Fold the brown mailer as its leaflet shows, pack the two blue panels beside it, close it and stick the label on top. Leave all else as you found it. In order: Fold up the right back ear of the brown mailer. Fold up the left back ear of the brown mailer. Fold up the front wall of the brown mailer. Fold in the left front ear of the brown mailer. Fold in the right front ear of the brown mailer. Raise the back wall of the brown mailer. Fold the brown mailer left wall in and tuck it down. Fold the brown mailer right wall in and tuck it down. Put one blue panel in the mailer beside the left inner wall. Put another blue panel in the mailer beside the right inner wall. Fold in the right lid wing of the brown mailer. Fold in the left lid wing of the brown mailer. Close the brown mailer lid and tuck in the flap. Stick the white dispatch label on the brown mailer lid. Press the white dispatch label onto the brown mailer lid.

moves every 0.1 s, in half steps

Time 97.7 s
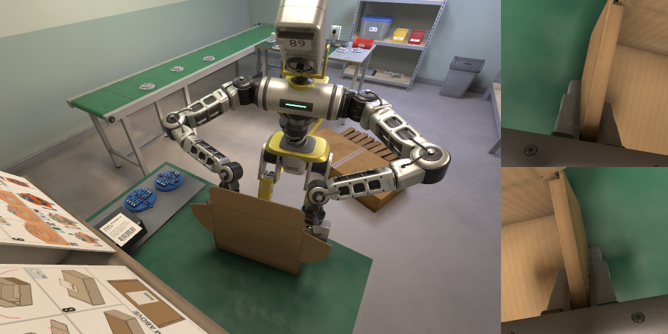C541 R474675375485591461406499535010e431612445 L538675352485591461407500536009e614603375

hold
hold
hold
R503524509498500501522e498504505 L503506503498498501523
R504502516e494492506 L503498509498502501500
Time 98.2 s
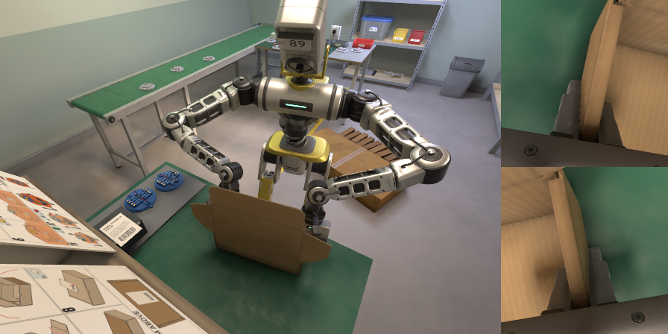C541 R474675375485591462406499535012e431612444 L538675352485591461407500536023e615602375

R507468519501490502500 L504470518498516501500e518476504
R506432517504476505500 L504436524496532501500
R498390513508460505500 L504398522497550503500
R485378523515450505515 L509380520499560503500
R445408541517448507500 L522374501501566502500
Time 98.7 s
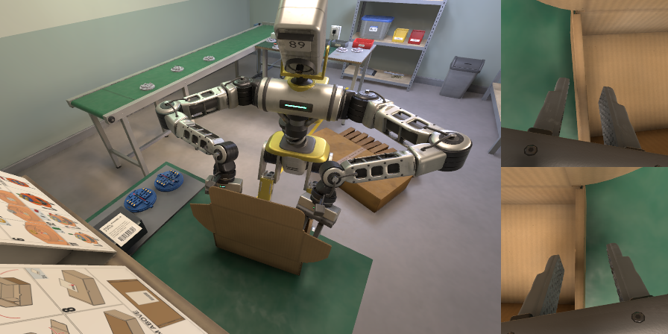C541 R474655380491594466401494509047e427600449 L539656357471590468424499565032e626592379

R404450558517450507514 L533382480501566502500
R382480568517452505500 L542392457501566502500
R380490573517452505514 L547398447501564502503
R386500584517452507500e479494607 L552398443501566502500e510484509
R393508598517452507513 L549400442501568502500e485478495
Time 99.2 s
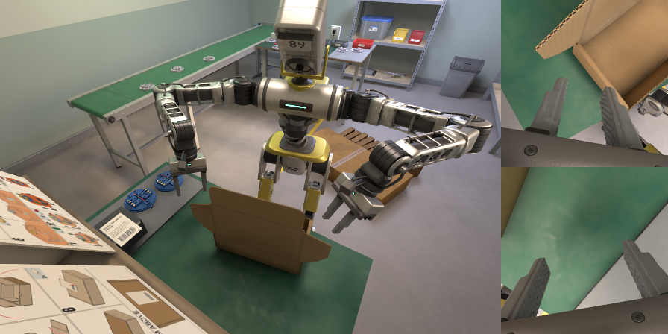C541 R445647399499598478407491464075e418597477 L551626346456590491474497597035e637586386

R398512607517450507500 L514416446499570503500e447478472
R400514613517450507514 L468440452499572503500e405478454
R400516613517450507500 L434468464501562502500
R402516612517452507508 L425490476500548500500
R415512599517458505500 L448502487498528501500
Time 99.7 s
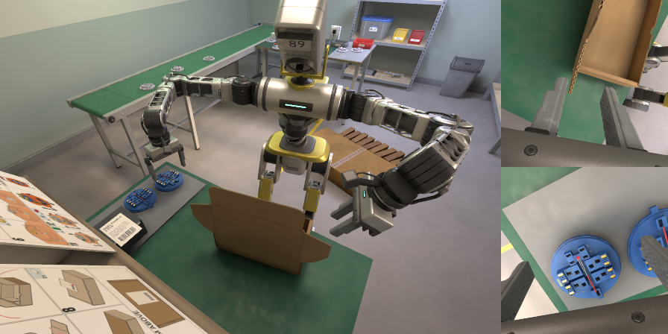C541 R418651429501600493433496426110e420598504 L543611335456588518532496595035e614581377

R432510578512466504500 L479502495498510501500
R461504544508478504500
R485500518
L499502498
R499502498
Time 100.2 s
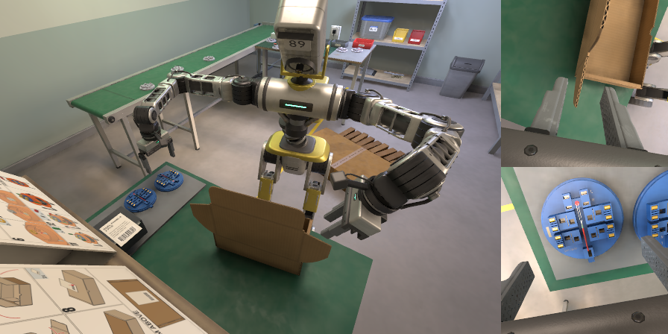C541 R409652440499600500446499416110e422598511 L540612335457588519536497593035e611581376

hold
R501512497
R503526497
R506542498
R506552498
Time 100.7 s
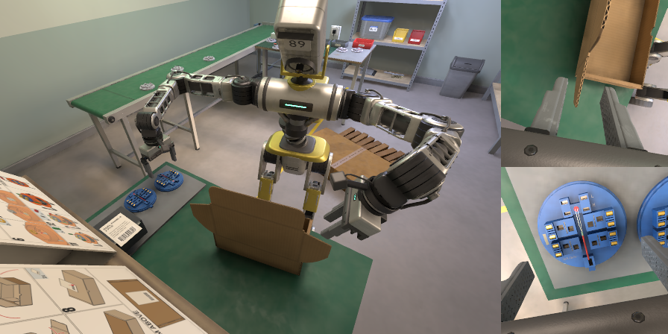C541 R409657439499600500446499416110e422598510 L540612335457588519536497593035e611581376

R504558499
R502558499
R500550500
R500540500
R500524500
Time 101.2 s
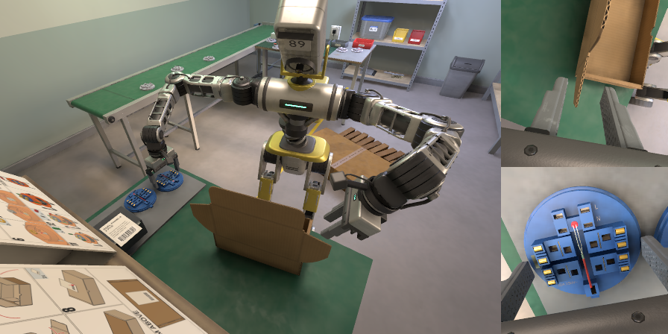C541 R410672439499600500446499416110e421599508 L540612335457588519536497593035e611581376

hold
hold
R500498500500500500468
hold
R500500500
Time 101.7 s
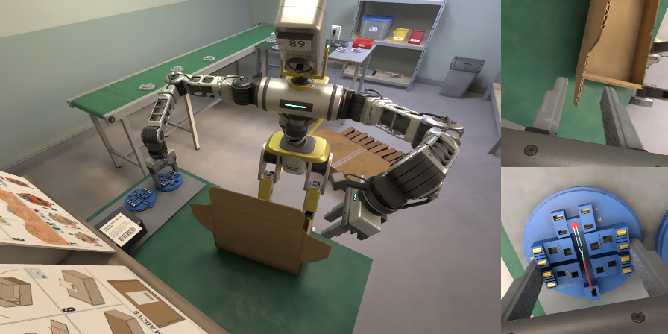C541 R410672439499600500446499416085e421599508 L540612334457588519536497593035e611581376

hold
hold
hold
R500500500500500500490
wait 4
R500464500500508500500
R503426497500518500500
R514396486500530500500
R531388468500538500500
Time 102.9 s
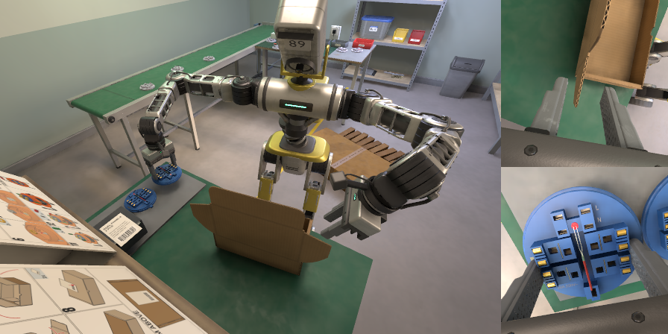C541 R411659438499600500436499423085e421598509 L540612335457588519536497593035e611581376

R558420437500538500500
R584464408500536500500
R598492394500536500500e483492387 Le500502500
R599498392499536498500
R598496394497536499500
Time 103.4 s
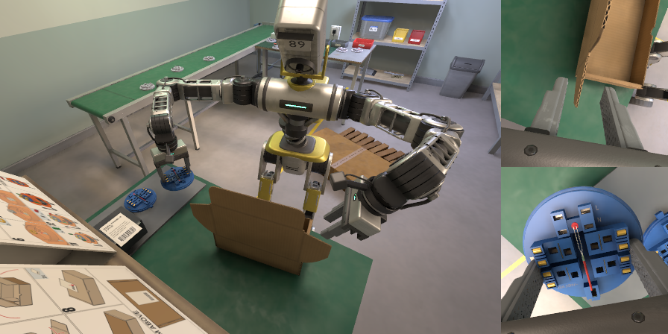C541 R432648415499600500414499450085e417596485 L540612334457588519536497593035e611582376

R602498399499536498500
R610500409500536500500e525490380
R618504421498536501500
R624504432498536501500
R630506436497534499500
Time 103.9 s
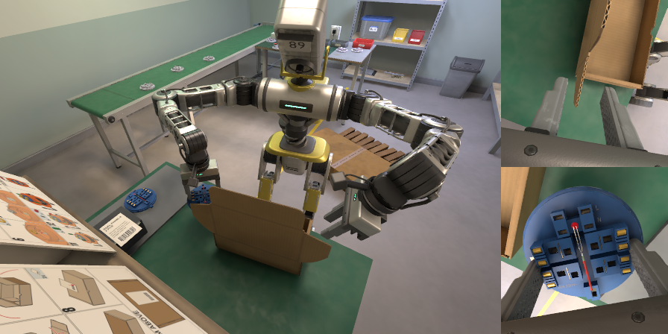C541 R459648393498600500403498477085e425595453 L540612334457588519536497593035e611582376

R631508440499534498500
R632508442499536498500e577500400
R632506442497536499500e586498407
R631506440498534501500e598496413
R629508440500534500500e611498419
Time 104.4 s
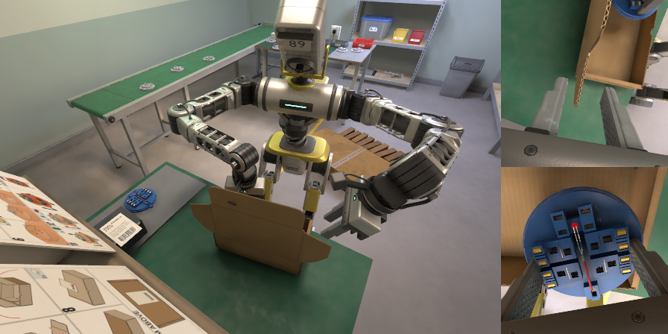C541 R498650375499600500401499513085e447595426 L540612335457588519536497593035e611582376

R628508441497534499500
R609504450497530499500
R584504463497522499500
R546502479497512499500
hold
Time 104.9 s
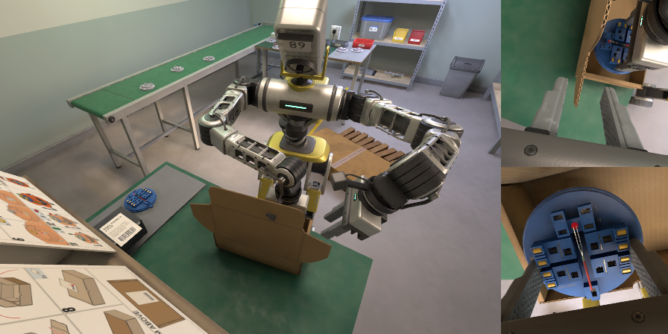C541 R523652364499600500406499535085e471596414 L541612334457588519536497593035e611582376

R497500499500502500500
hold
R500500500
R499502498
R498514494
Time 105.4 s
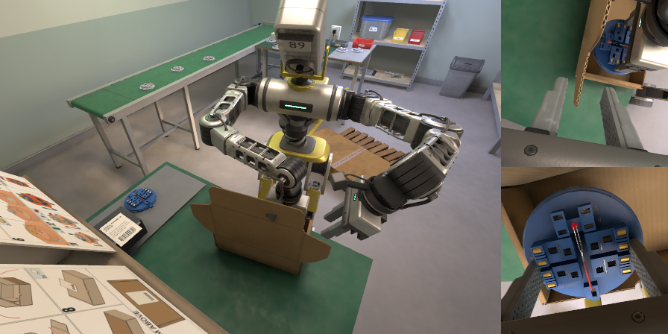C541 R523652364499600500407499536085e471596414 L540612335457588519536497593035e611582376

R497530491
R497546491
R498558494
R499562496
R496562495e506524500
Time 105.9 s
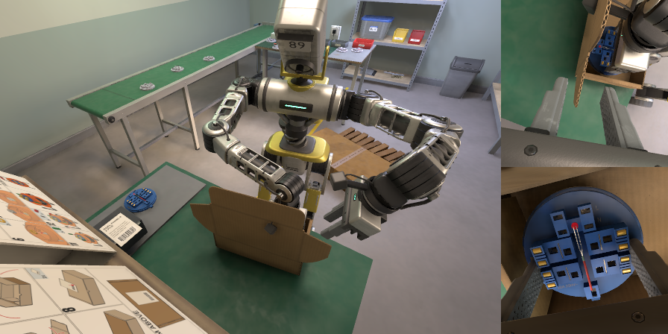C541 R522664362499600500407499536085e473604414 L540612335457588519536497593035e611582376

R499552496
R499540498
R500530500
R499520498
R500510500
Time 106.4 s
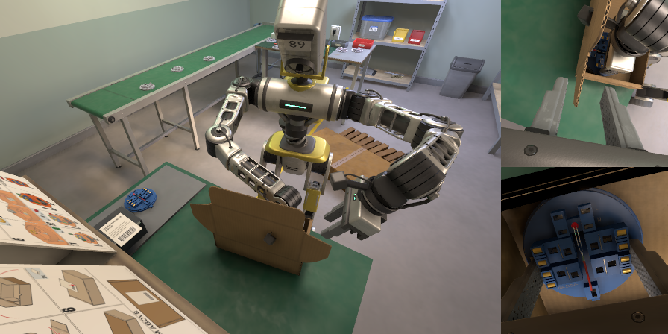C541 R522674361499600500407500536085e474608414 L540612335457588519536497593035e611582376

hold
hold
R499500498500500500500
hold
hold
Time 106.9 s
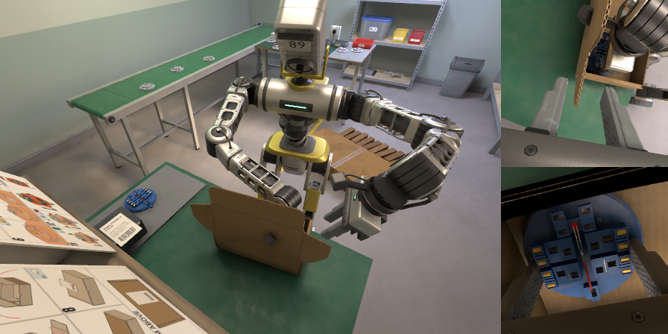C541 R522674361499600500407500536085e474608414 L540612334457588519536497593035e611582376

hold
R501502502500500500510
hold
R500498500
R501474504500494500500
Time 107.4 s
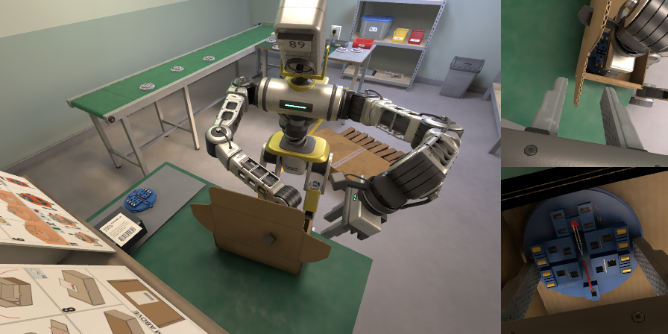C541 R522674361499600500406499535095e474608414 L540612334457588519536497593035e611582376

R503442508500486500500
R493408517501474502500
R475384526501466502503
R434404541502462499500e421448529
R390450555502462499500e387470552
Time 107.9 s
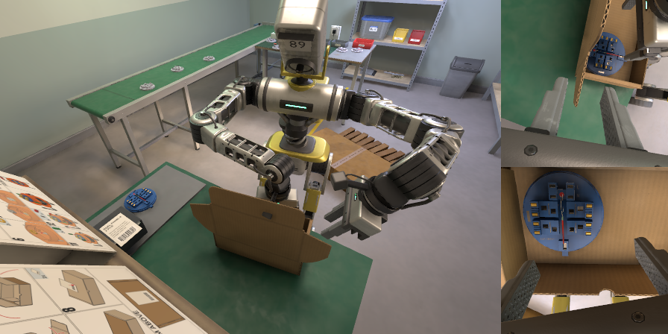C541 R513650369499600499400499508098e464596416 L541612335457588519536497593035e611582376

R364484560502464499500e375488571
R359494562502464499503e381498583
R357496562503464501500e392498594
R357496562503464501500e403500603 L500500500
R357496562503464501500e417504606
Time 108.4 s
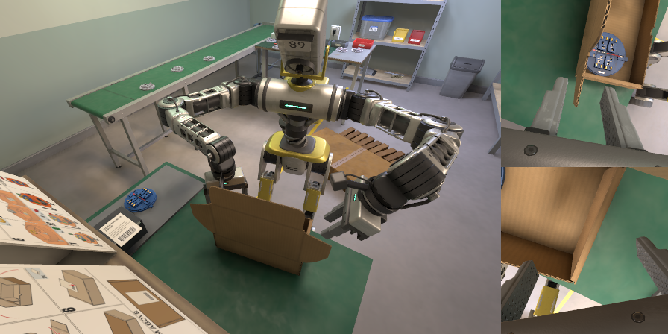C541 R475648385500600499403499475101e434595439 L540612334457588519536497593035e611582376

R357496562501466502503e431500610
R356498561501466502500
R357500558502464499500
R355502552502464499500
R355508546501464502504e481500581
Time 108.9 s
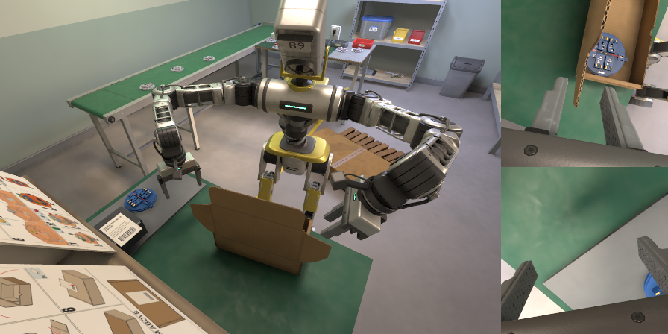C541 R437648400500600499416500445108e420596468 L540612335457588519536497593035e610582376

R354512542501464502500
R353512540501464502500
R351512541501464502500
R353510540501466502503
R371510536501470502500
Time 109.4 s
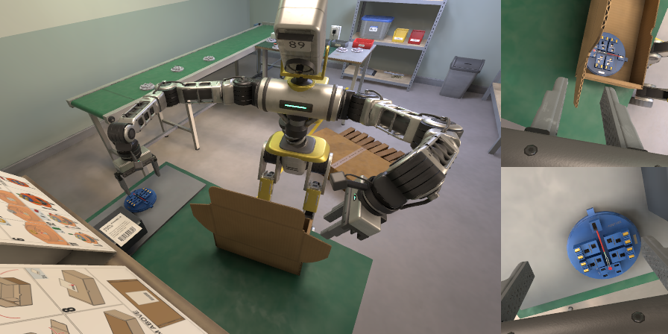C541 R401651411500600500435499424110e418597481 L540612335457588519536497593035e611582376

R396510529501474502500
R436504517501482502500
R476502504
R497500497
hold
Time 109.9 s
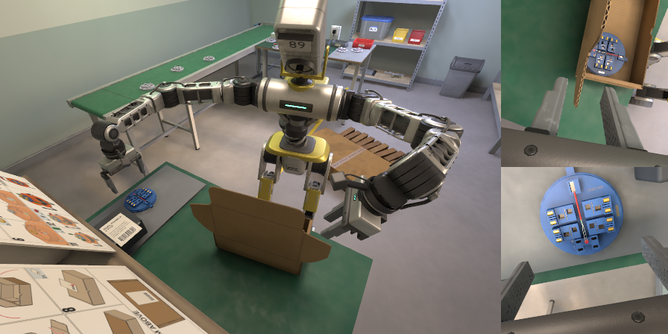C541 R386652415499600500446500416110e418598480 L540612334457588519536497593035e611582376

hold
R505510496
R508524493
R512540491e499502496
R516550490
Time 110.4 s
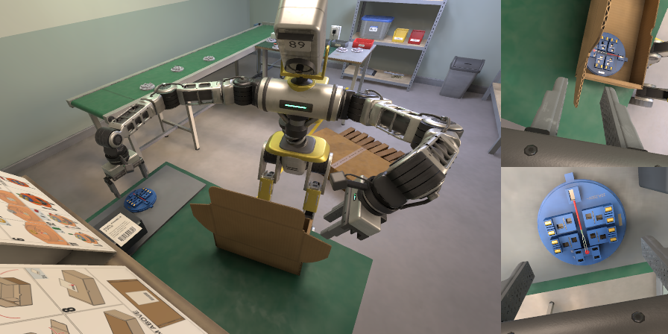C541 R388658414499600500446499416110e418599479 L540612334457588519536497593035e611582376

R514556491
R509558495
R501552497
R500542500
R500526500
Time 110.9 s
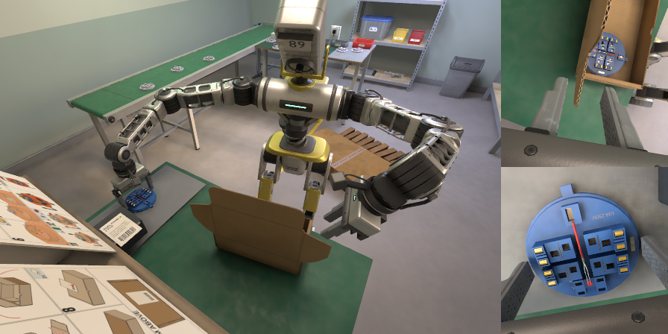C541 R389671412499600500446500416110e418603477 L540612334457588519536497593035e611582376

hold
hold
R500500500500500500467
hold
hold
hold
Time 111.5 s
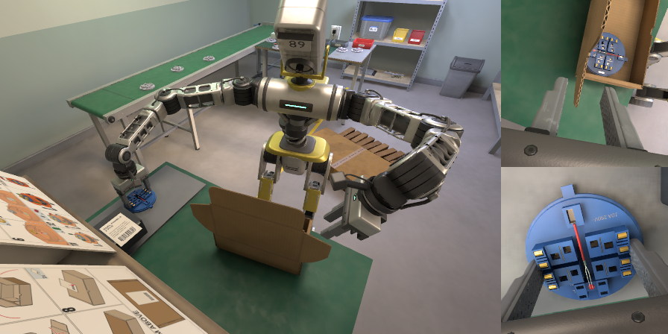C541 R389672412499600500446499416084e418603477 L540612334457588519536497593035e611582376

hold
hold
R500498500500500500490
hold
hold
R500500500
hold
hold
R499500503
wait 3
R503462501500510500500
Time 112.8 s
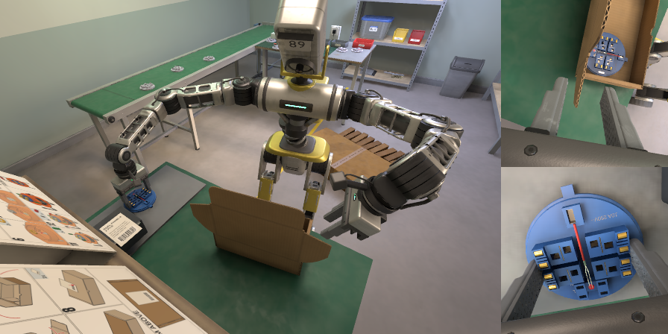C541 R389672413499600500446499416085e418603477 L540612334457588519536497593035e611582376

R508422504500524500500
R526392501497536499500
R552388496499546498500
R591422482500548500500e500478506
R626468467500546500500e502488493
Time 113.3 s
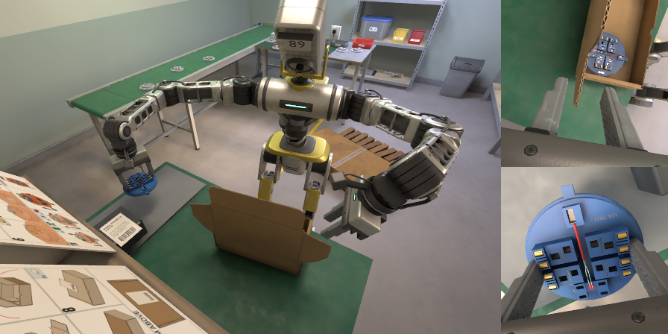C541 R400648411499600499421499439085e418597482 L540612335457588519536497593035e611582376

R643494461500544500500e502494476
R646498462501544497500e504498458
R648498462501544497500e507494444
R647500460499544498500e512496432
R644502452499542498500e519498417
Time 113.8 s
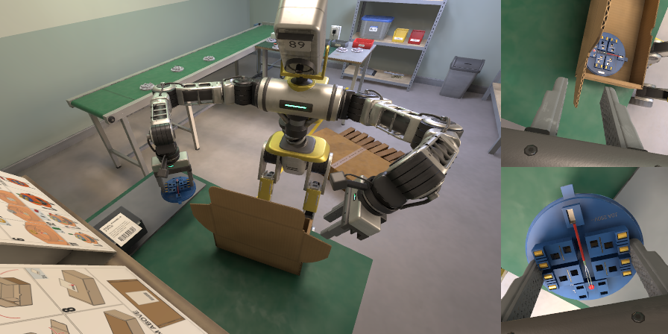C541 R439647401498600500403498475085e419596470 L540612335457588519536497593035e611582376

R640506447499542498500e530496402
R638510441499544498500
R637512438499544498500
R634510437499544498500
R631512438498544501500e576498398
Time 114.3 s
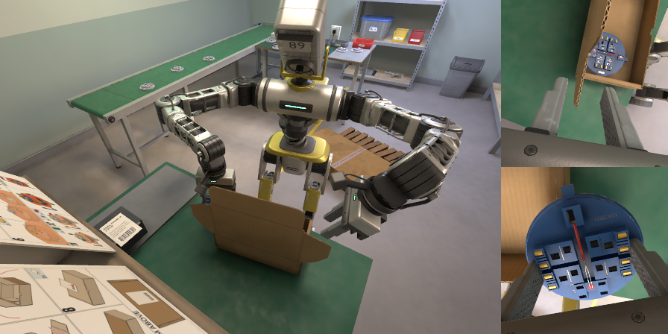C541 R475650385499600500401499515085e432596442 L540612335457588519536497593035e610582376

R613510447498538501500
R585506459497528499500
R547504477499516498500
hold
hold
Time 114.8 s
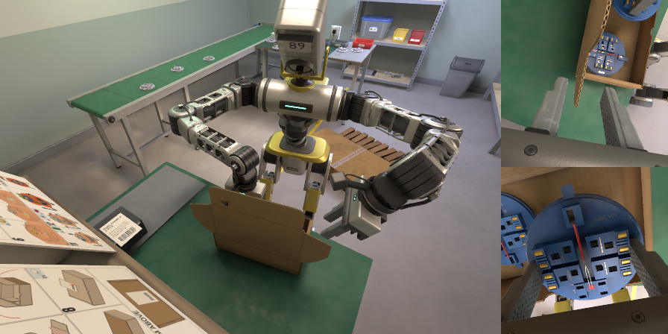C541 R494651376499600500407499536085e445596428 L540612334457588519536497593035e610582376

hold
R498514494
R496530489
R497548491
R496558495
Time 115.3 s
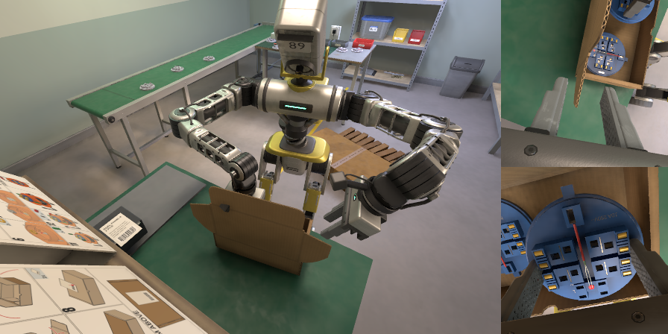C541 R494656375499600500407499536085e445599427 L540612334457588519536497593035e610582376

R497564497
R498562494
R499552496
R499542498e506516498
R499528498e504506499
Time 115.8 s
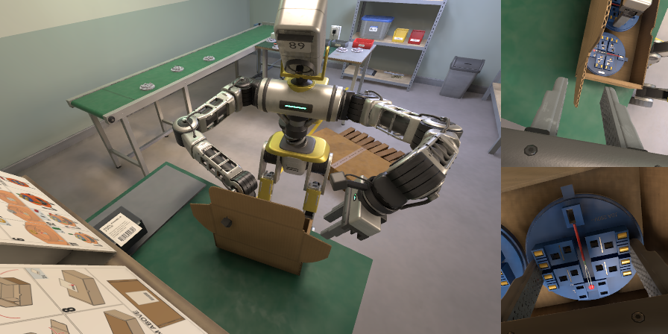C541 R493671374499600500407499536085e446607427 L540612334457588519536497593035e611582376

R500520500
hold
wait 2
R500500500500500500500
hold
hold
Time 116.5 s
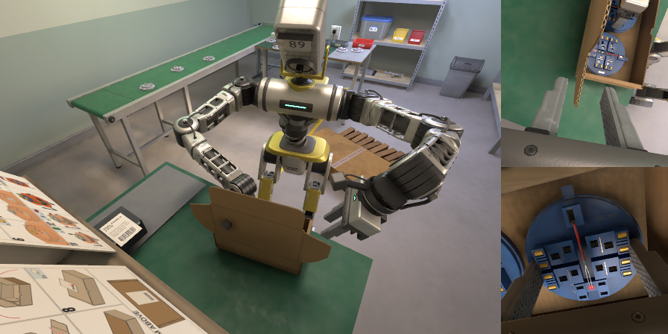C541 R493674374500600500407500536085e446607427 L540612334457588519536497593035e611582376

hold
R500500500500500500510
hold
hold
hold
R500490500
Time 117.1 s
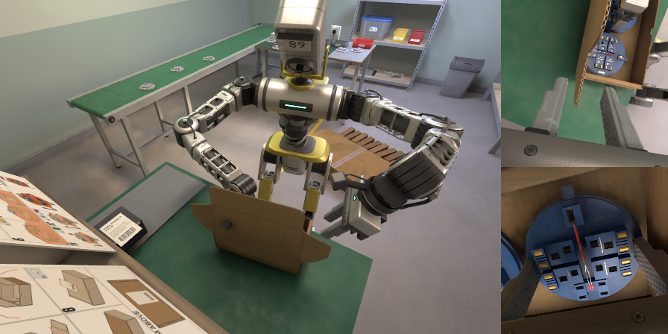C541 R493674374500600500407500535095e446607427 L540612334457588519536497593035e611582376

R501464504499500503500
R501434508
R498404511500500500500
R488392513499492498489
R470404517494472496500e465450532
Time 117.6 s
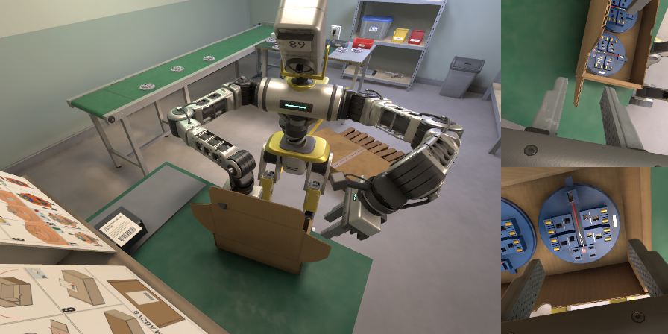C541 R492655376500600499406500533086e443598429 L540612334457588519536497593035e611582376

R451424522490454495483
R436438528487442494500
R431446531487436492486
R428450530485434493500
R428452530485434493486
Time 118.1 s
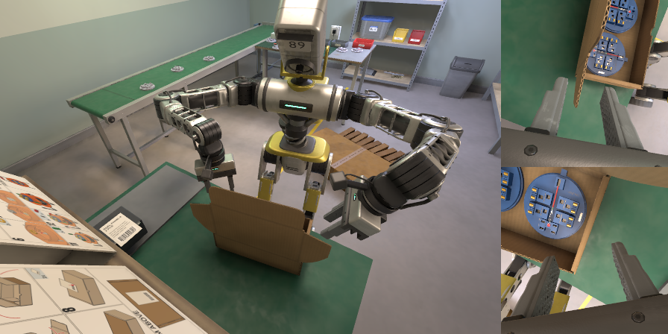C541 R474636384510599487403507475042e428593447 L540612335457588519536497593035e611582376

R429452526485436493500
R433456516487436492494
R442462491487434492500
R451472465485434493500e502494495
R462480435485434493500
